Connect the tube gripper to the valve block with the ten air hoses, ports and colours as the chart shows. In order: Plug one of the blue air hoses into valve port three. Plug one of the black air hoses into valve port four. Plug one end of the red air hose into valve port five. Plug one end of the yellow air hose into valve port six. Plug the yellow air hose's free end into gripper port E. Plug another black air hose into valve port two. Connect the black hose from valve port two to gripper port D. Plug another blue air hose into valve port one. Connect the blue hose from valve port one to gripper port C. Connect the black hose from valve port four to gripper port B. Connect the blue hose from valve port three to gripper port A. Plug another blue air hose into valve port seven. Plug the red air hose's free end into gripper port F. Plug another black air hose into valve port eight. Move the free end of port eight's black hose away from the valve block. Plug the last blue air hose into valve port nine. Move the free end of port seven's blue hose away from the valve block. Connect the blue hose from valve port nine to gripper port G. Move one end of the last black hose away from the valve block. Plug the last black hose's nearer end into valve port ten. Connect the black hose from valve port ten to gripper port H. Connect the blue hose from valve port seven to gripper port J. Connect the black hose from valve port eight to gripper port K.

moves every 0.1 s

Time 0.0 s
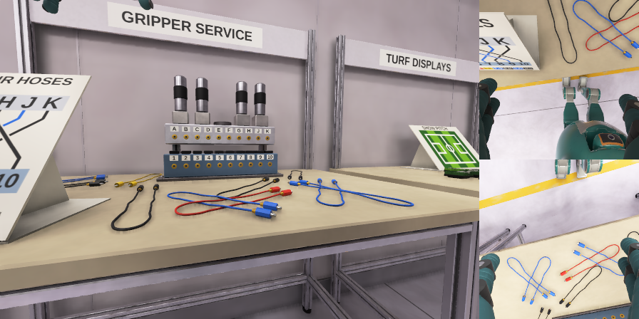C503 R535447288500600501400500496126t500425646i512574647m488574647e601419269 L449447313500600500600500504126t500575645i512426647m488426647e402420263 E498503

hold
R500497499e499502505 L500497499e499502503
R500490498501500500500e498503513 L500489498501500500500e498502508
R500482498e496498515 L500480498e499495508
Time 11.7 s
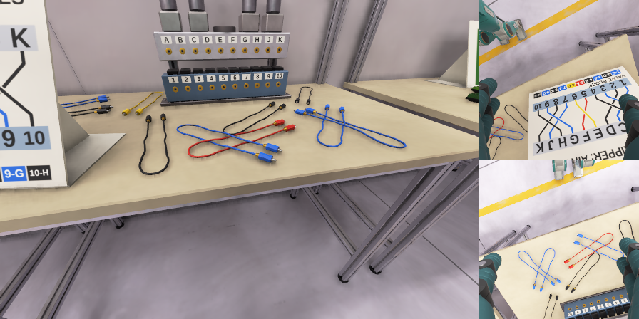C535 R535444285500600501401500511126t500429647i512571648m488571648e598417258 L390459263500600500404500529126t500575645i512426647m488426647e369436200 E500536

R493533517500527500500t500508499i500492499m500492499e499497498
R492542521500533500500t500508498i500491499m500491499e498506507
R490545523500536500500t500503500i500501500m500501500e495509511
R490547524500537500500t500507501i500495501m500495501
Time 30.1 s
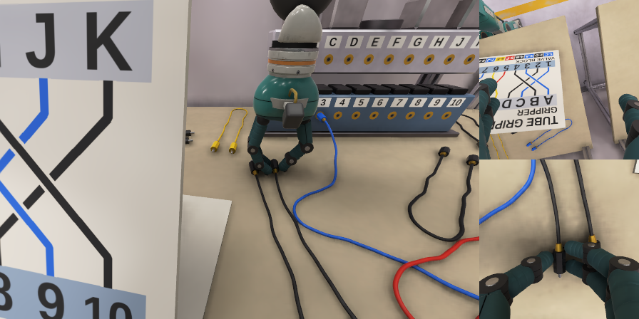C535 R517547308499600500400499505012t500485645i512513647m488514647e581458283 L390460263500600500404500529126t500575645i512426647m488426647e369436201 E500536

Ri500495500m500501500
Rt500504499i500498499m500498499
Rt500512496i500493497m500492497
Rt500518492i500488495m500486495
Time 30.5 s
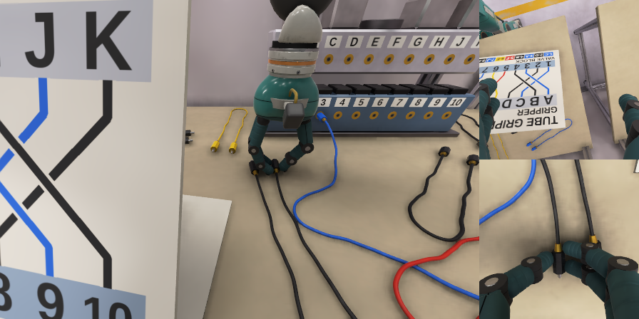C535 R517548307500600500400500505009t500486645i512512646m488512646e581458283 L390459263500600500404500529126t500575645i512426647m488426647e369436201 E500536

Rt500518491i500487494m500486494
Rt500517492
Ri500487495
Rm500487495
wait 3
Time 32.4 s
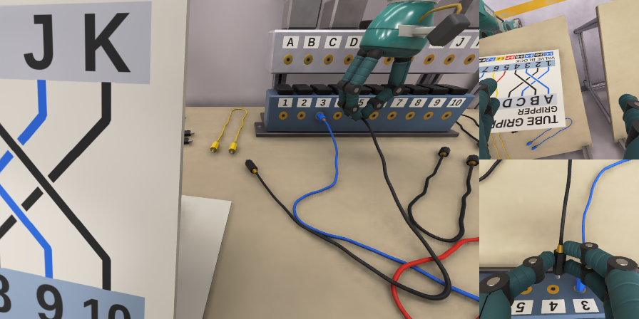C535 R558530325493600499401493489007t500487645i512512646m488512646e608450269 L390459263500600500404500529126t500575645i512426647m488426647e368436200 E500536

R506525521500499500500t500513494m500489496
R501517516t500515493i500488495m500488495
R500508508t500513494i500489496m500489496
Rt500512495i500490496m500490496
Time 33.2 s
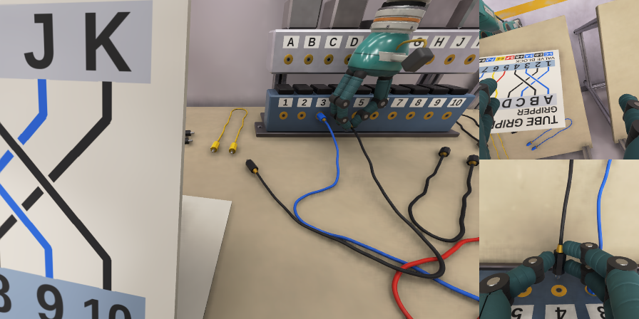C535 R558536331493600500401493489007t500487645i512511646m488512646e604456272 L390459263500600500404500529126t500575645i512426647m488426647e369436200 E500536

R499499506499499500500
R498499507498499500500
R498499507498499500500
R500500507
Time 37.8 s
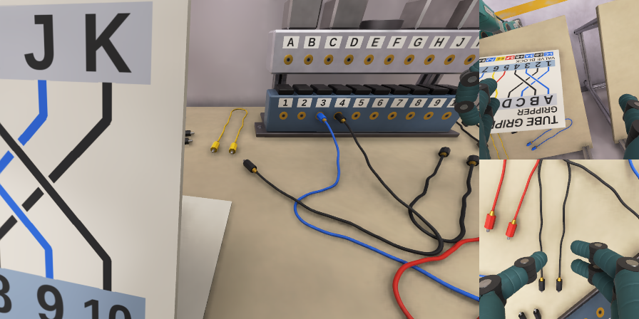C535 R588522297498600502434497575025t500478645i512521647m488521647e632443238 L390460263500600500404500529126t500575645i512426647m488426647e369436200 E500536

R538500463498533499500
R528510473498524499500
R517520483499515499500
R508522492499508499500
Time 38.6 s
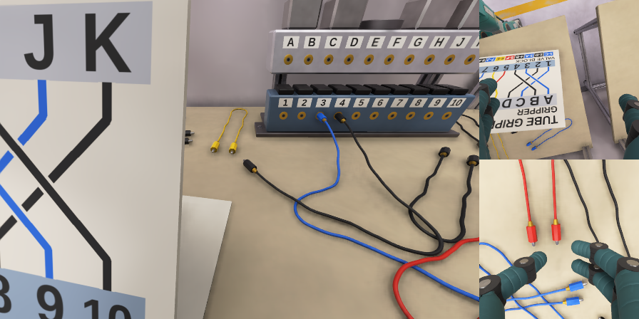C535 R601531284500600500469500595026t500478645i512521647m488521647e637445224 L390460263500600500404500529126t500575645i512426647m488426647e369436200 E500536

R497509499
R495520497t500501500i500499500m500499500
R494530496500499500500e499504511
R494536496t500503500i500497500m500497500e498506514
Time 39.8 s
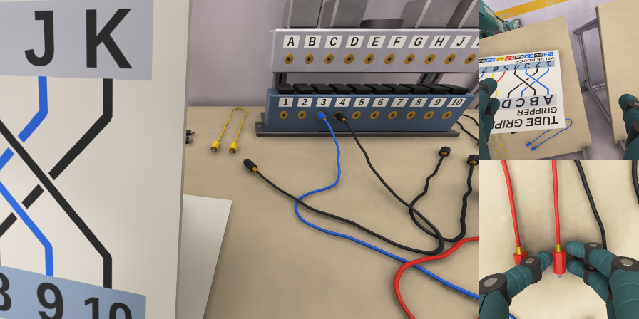C535 R598547283500600501468499595014t500484645i512515646m488515647e636448232 L390459263500600500404500529126t500575645i512426647m488426647e369436201 E500536

Rt500505500i500495500m500495500
Rt500501500i500495500m500495500
Rt500504499i500498499m500498499
Rt500511495i500493497m500493497
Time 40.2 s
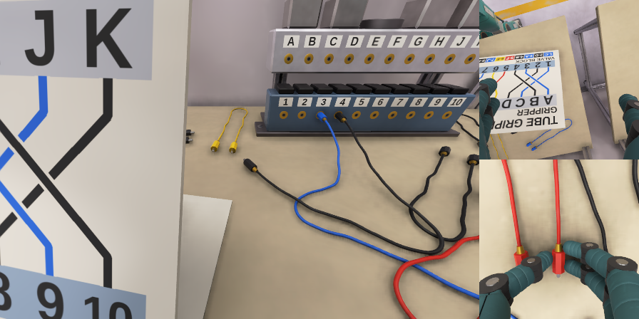C535 R598547283500600501468500595010t500485646i512512647m488512647e636448232 L390459263500600500404500529126t500575645i512426647m488426647e369436201 E500536

R501506499t500518491i500488494m500488494
R501505500500500501500t500519491i500487494m500487494
Rm500487495
hold
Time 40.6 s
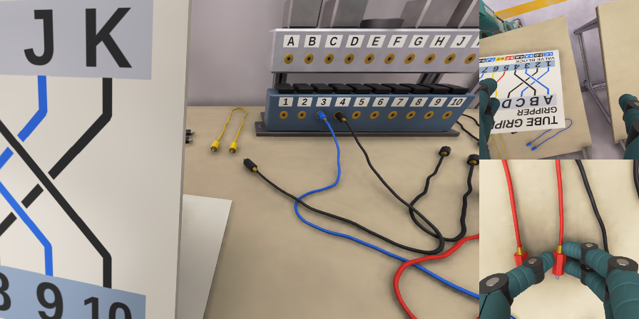C535 R598548283500600500468500595007t500487644i512511645m488511645e636448232 L390459263500600500404500529126t500575645i512426647m488426647e369436201 E500536

hold
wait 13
R500497500
R500487500500499500500
R497473505500494500500t500514494i500489496m500489496
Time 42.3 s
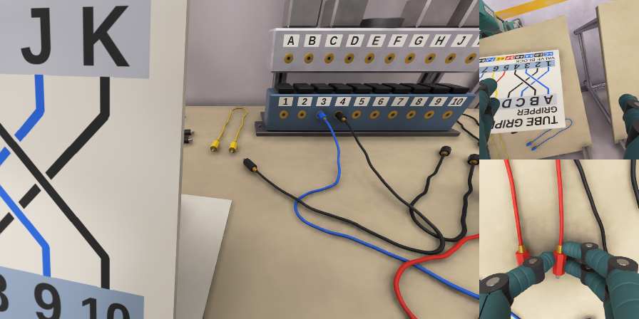C535 R598545282500600500467500594007t500488644i512511645m488512646e636447230 L390459263500600500404500529126t500575645i512426647m488426647e369436200 E500536

R494465508500489500500t500511495i500492497m500491496
R492471510501486500500
R491481511501485501500
R492488511500487501500
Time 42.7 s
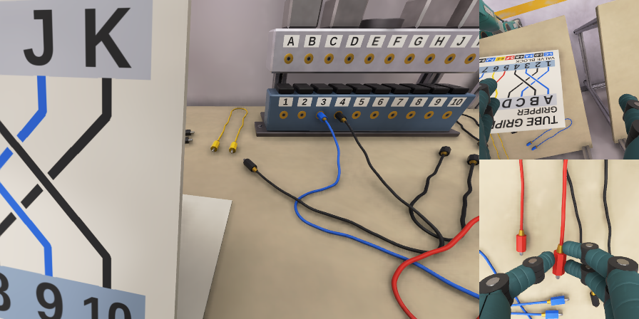C535 R595533287499600502449498586007t500487644i512512646m488512646e636445230 L390459263500600500404500529126t500575645i512426647m488426647e369436200 E500536

R493491511500488500500
R489491516500482500500m500491497
R483489523501475501500
R477490531501469502500e485497530
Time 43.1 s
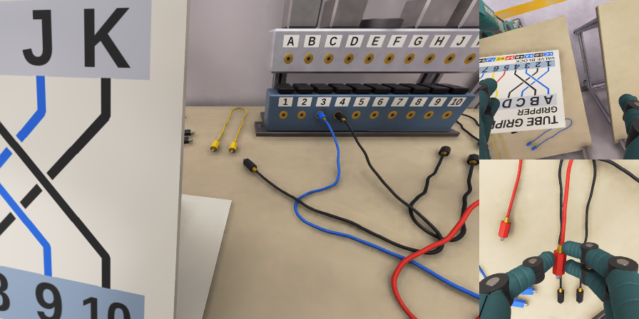C535 R590528294498600502427497569007t500488644i512512646m488512646e633444236 L390459263500600500404500529126t500575645i512426647m488426647e369436200 E500536

R473493536501465502500e481499536
R470495540501463501500e477501539
R470499541501463501500e475506540
R472501542502467502500e473508537
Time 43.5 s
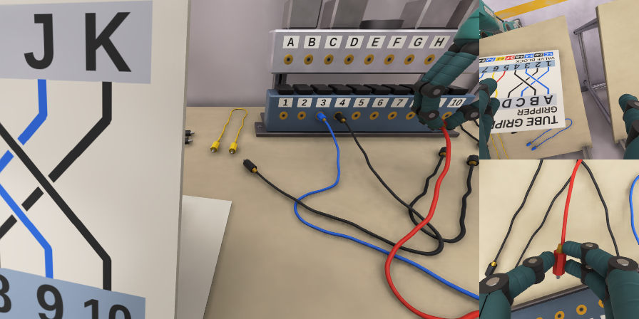C535 R577526311495600501402495521007t500488644i512512646m488512646e623445253 L390459263500600500404500529126t500575645i512426647m488426647e369436200 E500536

R475509540501471502500
R484515537501480501500t500513494i500490496m500489495
R493524530500490500500t500515493i500488495m500488495
R498521522501496500500t500517492i500487494m500486494
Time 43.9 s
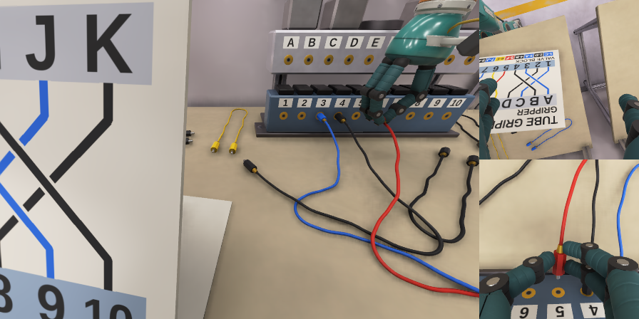C535 R569533326493600499401493490007t500488644i512511646m488512646e612452266 L390460263500600500404500529126t500575645i512426647m488426647e369436200 E500536

R500515515
R501508507t500514494i500489496m500488496
Rt500511496i500492497m500491497
hold
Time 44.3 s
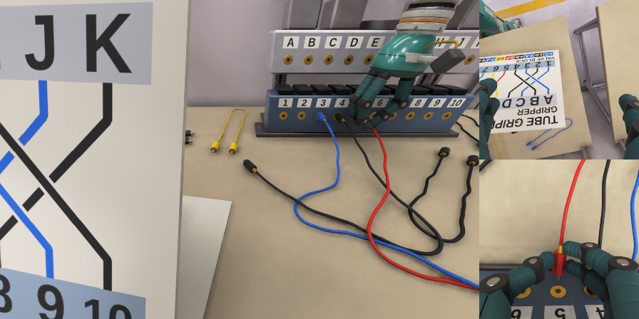C535 R569537331493600500401493489007t500488645i512512646m488512646e609456269 L390460263500600500404500529126t500575645i512426647m488426647e369436200 E500536

Rt500512495i500491497
R500500501m500490496
R500499503
R500499506499499500500
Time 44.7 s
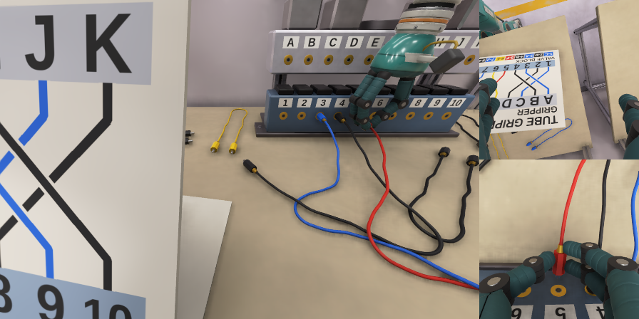C535 R569537331493600500401493489007t500488645i512512646m488512646e609456269 L390460263500600500404500529126t500575645i512426647m488426647e369436200 E500536

R500499508
R499499508500499500500
R499498507500499500500
R500499506
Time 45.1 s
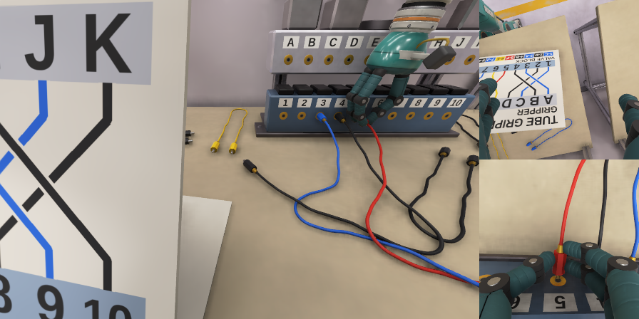C535 R569536334493600499401493487007t500488645i512512646m488512646e606457271 L390460263500600500404500529126t500575645i512426647m488426647e369436200 E500536

R500500505
R501500506
R501499508t500514493i500489495m500488495
R501499509t500516493i500487495m500487495
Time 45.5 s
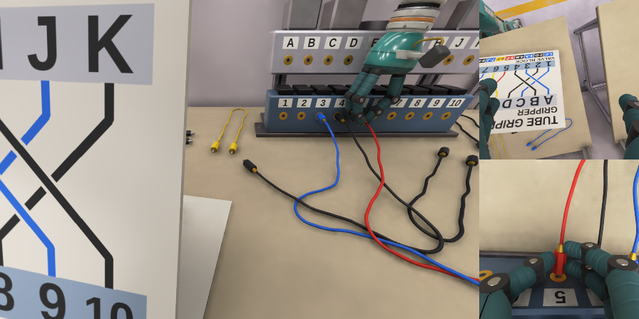C535 R569536336493600498401493487007t500488645i512512646m488512646e605458273 L390460263500600500404500529126t500575645i512426647m488426647e369436201 E500536

R501499510t500517492i500486494m500485494e495498504
R501499511
R501499513
R502497514
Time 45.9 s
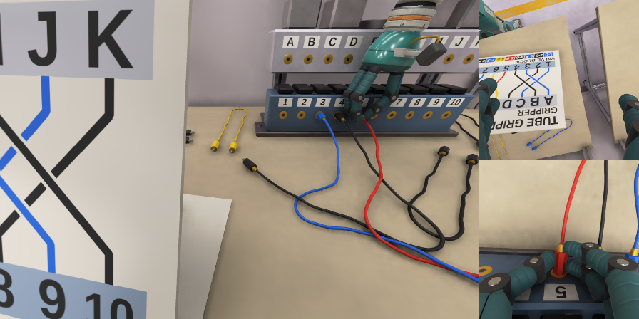C535 R569535338493600498401493487007t500489644i512512646m488513647e603457274 L390459263500600500404500529126t500575645i512426647m488426647e369436201 E500536

R501498512
R501497512
hold
hold
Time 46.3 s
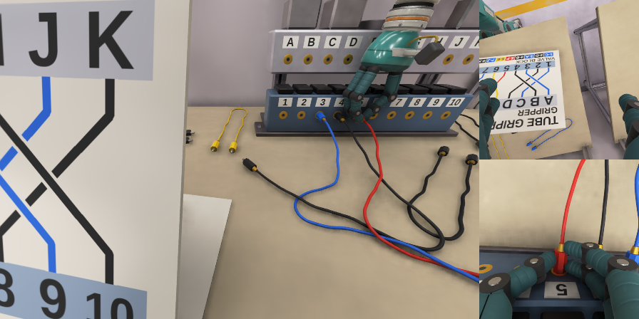C535 R569535338493600497401493487007t500489644i512512646m488513647e602458275 L390459263500600500404500529126t500575645i512426647m488426647e369436201 E500536

R501498507
R500499503
R500500500
R500500497
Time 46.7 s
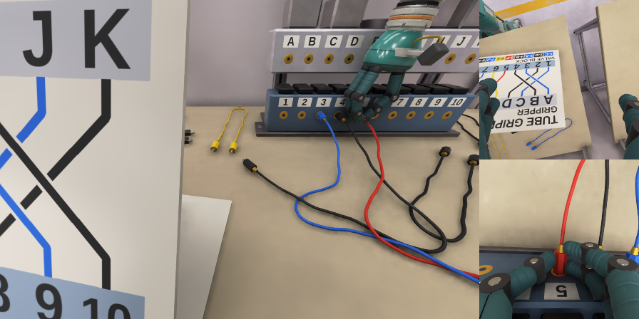C535 R569535337493600499401493487007t500489644i512512646m488513647e604457273 L390459263500600500404500529126t500575645i512426647m488426647e369436200 E500536

R499500497t500511495i500490496m500490496
Rt500500499i500500499m500499499
Rt500493501i500506500m500505500
Rt500492501i500507501m500506500
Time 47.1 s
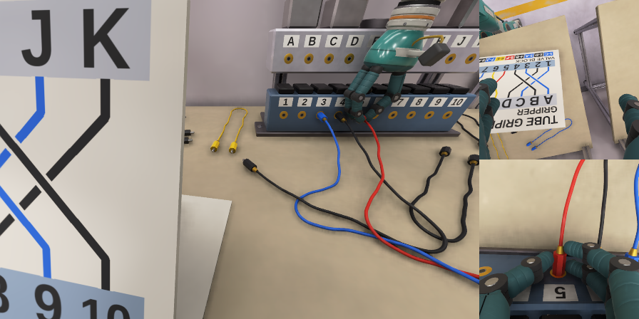C535 R568535336493600499401493487013t500484645i512514646m488515647e605456272 L390459263500600500404500529126t500575645i512426647m488426647e369436200 E500536

Rt500493501i500506501m500506500
Rt500497500m500503500
Ri500501500
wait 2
R501498499
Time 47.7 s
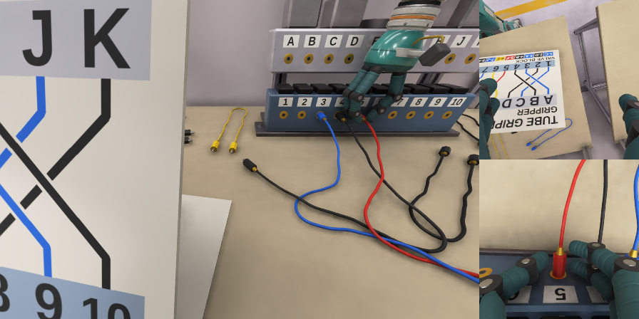C535 R568535336493600499401493487022t500480645i512519647m488519647e605456272 L390459263500600500404500529126t500575645i512426647m488426647e369436200 E500536

R500494494
R500488488
R499482481500502500500
R499479477500505500500
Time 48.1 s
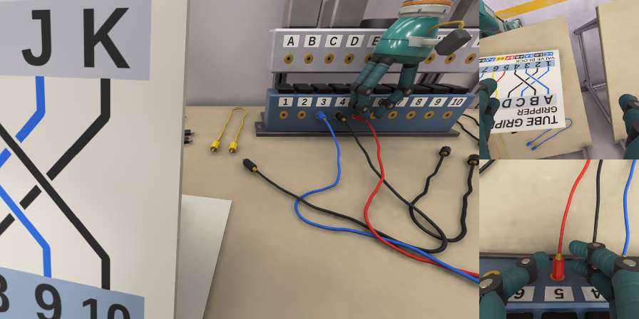C535 R569530331493600500401493488022t500480645i512519647m488519647e609453269 L390459263500600500404500529126t500575645i512426647m488426647e369436200 E500536

R498484482500508500500e510485488
R497491490499511500500e503489494
R496496496499513500500
R494500499499514500500
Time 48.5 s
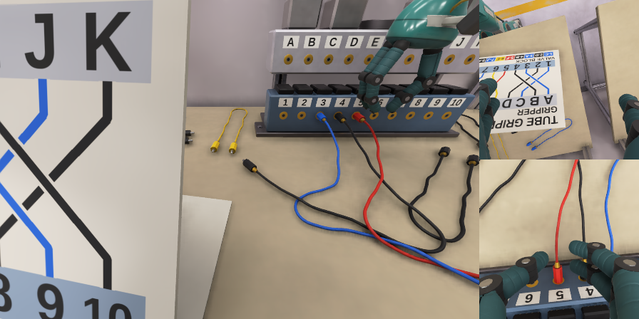C535 R567526326493600500400493504022t500480645i512519647m488519647e612448265 L390459263500600500404500529126t500575645i512426647m488426647e369436200 E500536

R488500501500521500500
R481500501500528499500
R477500500500534499500e486493509
R474500500500537499500i500501500m500501500e483492510
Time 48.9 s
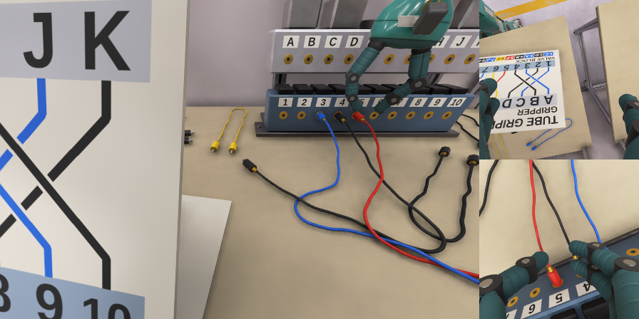C535 R560526326495600502410494543022t500480645i512519647m488519647e608446268 L390459263500600500404500529126t500575645i512426647m488426647e369436200 E500536

R473499501499538499500e481493511
R472500501499538500500e480494511
R472500501500539500500e479495511
R472499501500538499500t500499500e477494510
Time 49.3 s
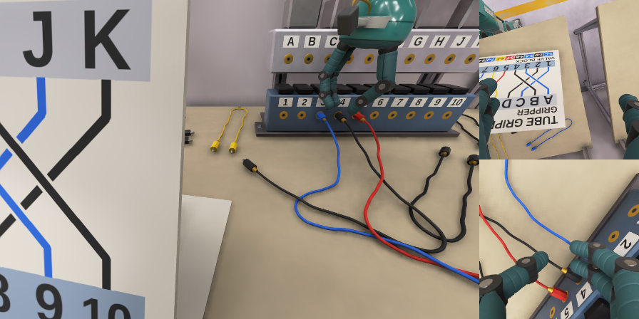C535 R548526326498600504448495585022t500480645i512519647m488520647e599444273 L390459263500600500404500529126t500575645i512426647m488426647e369436200 E500536

R472500501499538499500e475495511
R472501501499539500500e475496510
R472500501500538500500e475496509
R472498502500538500500t500499500i500501500m500501500e474495508
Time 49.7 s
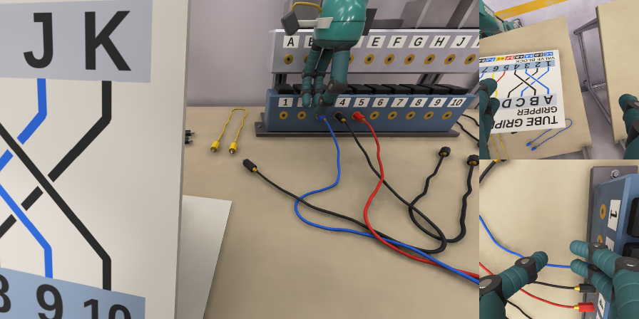C535 R535526326500600503503497600023t500479645i512519647m488520647e588442277 L390459263500600500404500529126t500575645i512426647m488426647e369436200 E500536

R472500501499538500500e473497508
R471500501499539500500e473498507
R472499501500538500500e473498505
R472500501500538500500e473498504
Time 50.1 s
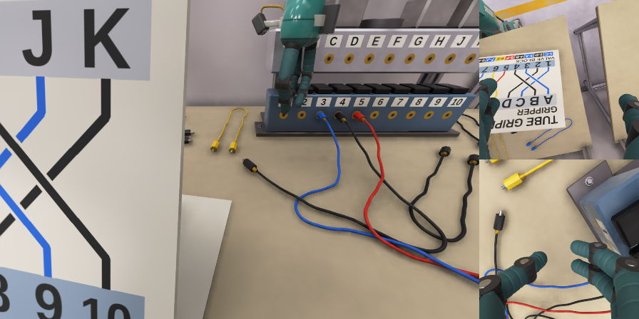C535 R523526327502600501558498581025t500478645i512520647m488520647e575441280 L390459263500600500404500529126t500575645i512426647m488426647e369436200 E500536

R471499501500538501500e473498503
R472501501500538501500e473500503
R472499502500538501500e473499502
R472501501500537501500t500499500i500501500m500501500e473501501
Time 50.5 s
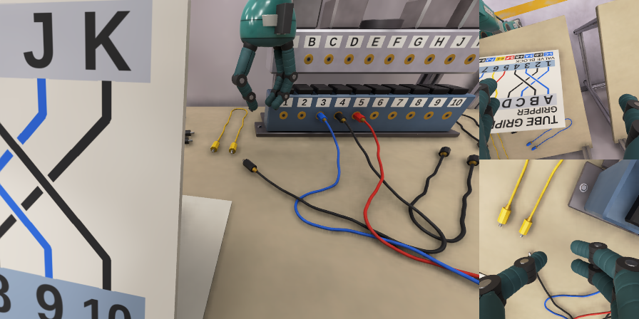C535 R510525327501600500593499536025t500478645i512520647m488521647e563440281 L390459263500600500404500529126t500575645i512426647m488426647e369436200 E500536

R473504500500536500500
R476506501500533500500
R481515500500526501500
R487521500500518501500
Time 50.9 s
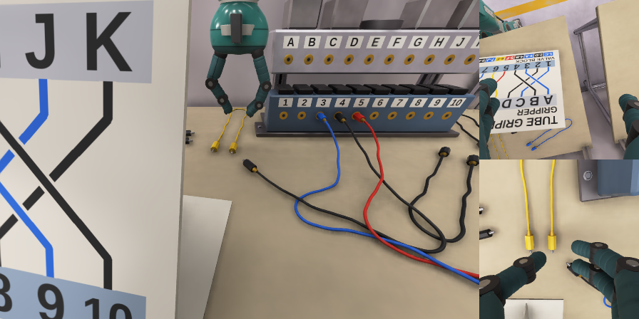C535 R500529327500600499599500489027t500477645i512521647m488521647e553443282 L390459263500600500404500529126t500575645i512426647m488426647e369436200 E500536

R493521500500510500500
R498519500
R500511500
hold
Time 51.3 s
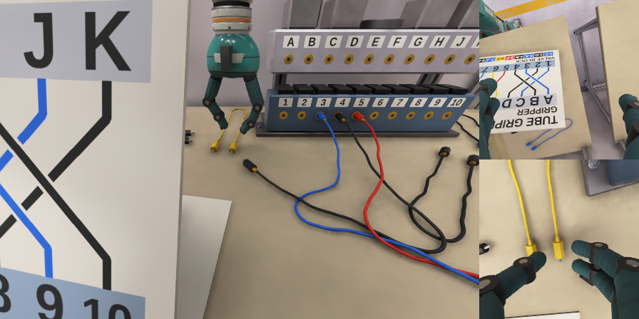C535 R498537327500600499598500480027t500477645i512521647m488521647e550448283 L390459263500600500404500529126t500575645i512426647m488426647e369436200 E500536

hold
hold
R499506499501498500500
R499513497501497500500i500499500m500499500e497503501
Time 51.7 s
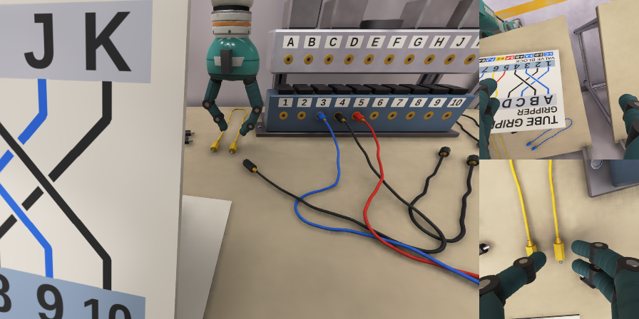C535 R498539327500600500598500482027t500477645i512521647m488521647e550449283 L390459263500600500404500529126t500575645i512426647m488426647e369436200 E500536

R499520496500496500500t500504499i500496499m500497499e496508501
R498524497500495500500t500503500i500497500m500497500
R498521498t500504499i500497499m500497499
R500515499t500509497i500492498m500492498
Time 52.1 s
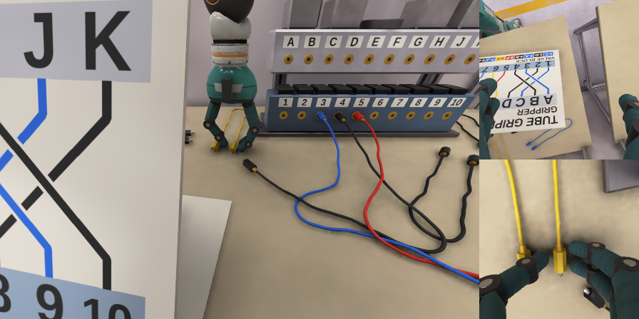C535 R497548326500600500599500487020t500481645i512518646m488518646e548454283 L390459263500600500404500529126t500575645i512426647m488426647e369436200 E500536

R500507500t500502500i500498500m500498500
Rt500505499i500496499m500496499
Rm500497500
Rt500507498i500494499m500494499
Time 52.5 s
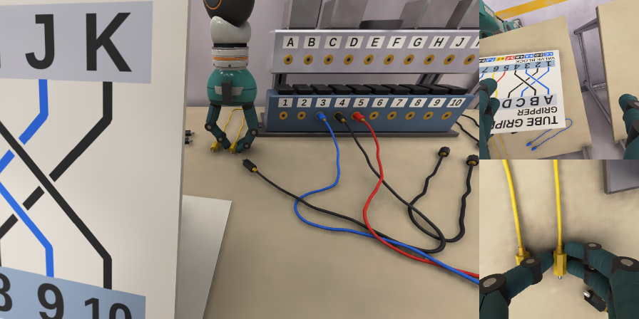C535 R497548326500600500599500486011t500486643i512514645m488514645e548455284 L390460263500600500404500529126t500575645i512426647m488426647e369436201 E500536

Rt500512495i500490497m500490497
Rt500513494i500489496m500489496
Rt500513494i500488496m500488496
Rt500513494
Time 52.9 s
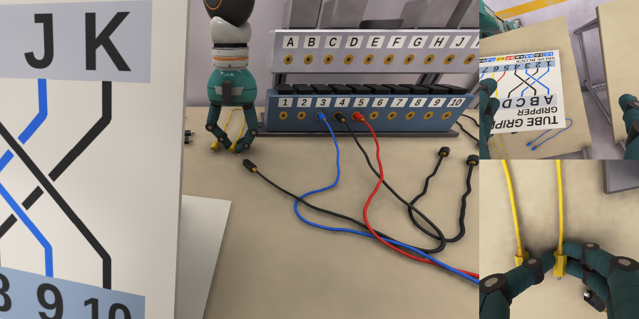C535 R497548326500600500599500486007t500488643i512511645m488513645e548455284 L390459263500600500404500529126t500575645i512426647m488426647e369436201 E500536

hold
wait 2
R500495499
R500485500500498501500
R503472502501492500500
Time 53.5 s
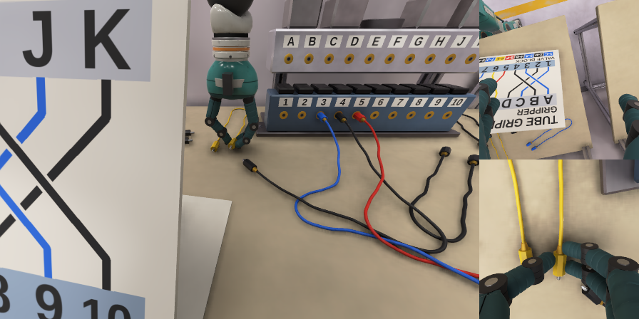C535 R498544326500600500599500489007t500488643i512511645m488512645e549452283 L390459263500600500404500529126t500575645i512426647m488426647e369436200 E500536

R507465502500485500500t500509497i500493498m500492498
R509469504499480500500m500493498e510483497
R509477504499478499500m500492497
R507486503500482499500t500510496i500492497
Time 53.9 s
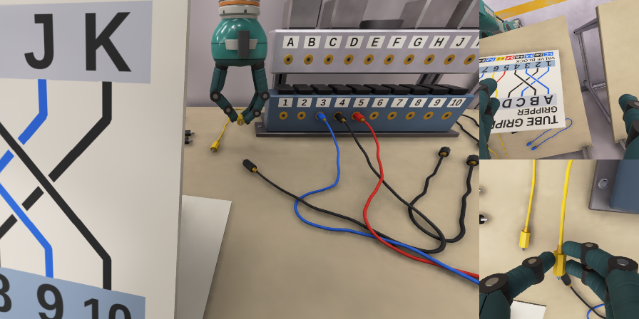C535 R501532327501600500598499519007t500488644i512512646m488513646e554445282 L390459263500600500404500529126t500575645i512426647m488426647e369436200 E500536

R505491502500487500500
R507492502500487500500
R511492502500482500500
R517492501500474499500
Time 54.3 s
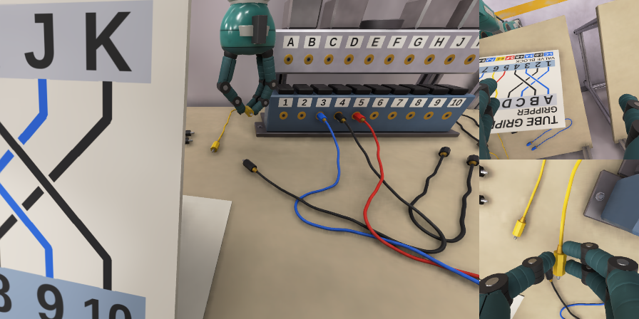C535 R505528328501600501590499543007t500488644i512511646m488513646e558444282 L390459263500600500404500529126t500575645i512426647m488426647e369436200 E500536

R523492500500468499500
R528493499500465500500t500511496i500491497m500491497e527493497
R530494498500463500500t500513495i500489496m500489496
R532496497501462499500t500515493i500488495m500488495
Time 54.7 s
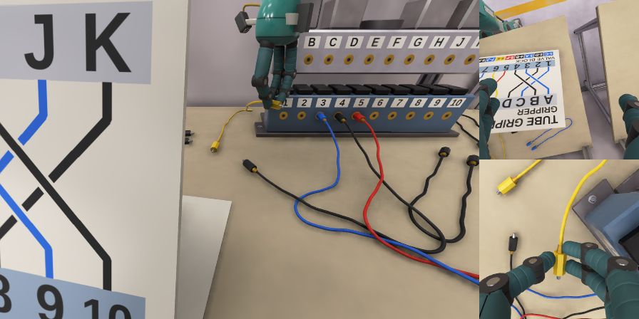C535 R518525328501600502555498583007t500488644i512511646m488513646e569441281 L390459263500600500404500529126t500575645i512426647m488426647e369436200 E500536

R533498496500462499500t500516492i500486494m500486494
R533499496500463500500
R534499496500463500500e532499491
R535499496501463500500e532498490
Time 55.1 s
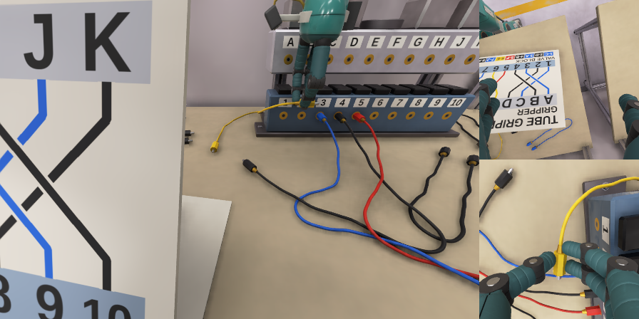C535 R533524326500600504501496600006t500488644i512511646m488513646e584441278 L390459263500600500404500529126t500575645i512426647m488426647e369436200 E500536

R534500496501463500500e532501488
R535502495500462500500e532505487
R535499496500462500500e531503485
R536503495500462500500e530505485
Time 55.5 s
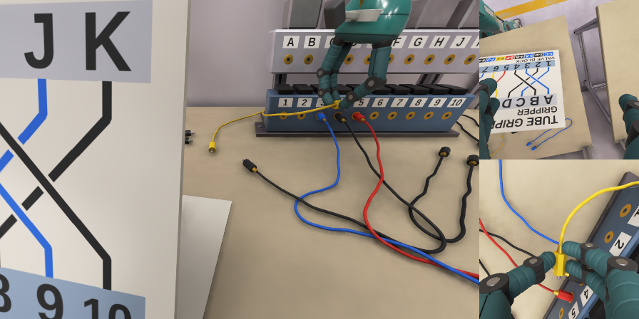C535 R548524325497600504447495584006t500488644i512511646m488513646e599442273 L390459263500600500404500529126t500575645i512426647m488426647e369436200 E500536

R536501495501463500500e529505484
R535500495501463501500e527505483
R536502495500462501500e524506483
R536501496500462500500
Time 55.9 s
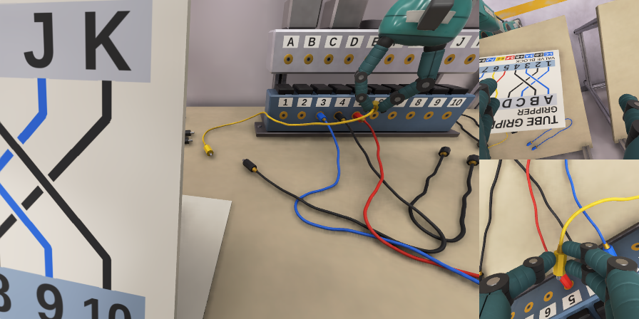C535 R564525323494600503410493543006t500488644i512511646m488513646e611445265 L390459263500600500404500529126t500575645i512426647m488426647e369436200 E500536

R535501497500463500500
R532507499500466500500
R527510505500471501500
R519518513500479501500
